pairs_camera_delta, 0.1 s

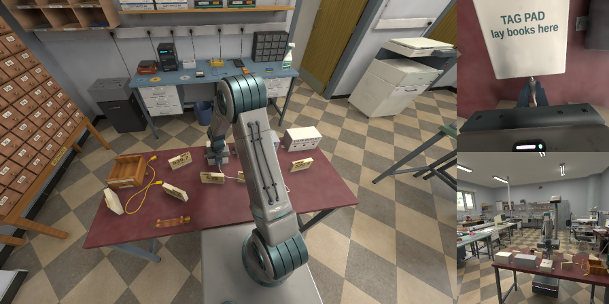R -53 65 851, 0 67 74, 99 -11 9, 11. Base. Head -9 49. Camera 730, 0 -66 -75

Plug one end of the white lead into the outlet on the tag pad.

position x=-2 y=-1 z=+2 grip=-11 | base forward=+0 left=+0 turn_left=+0.0
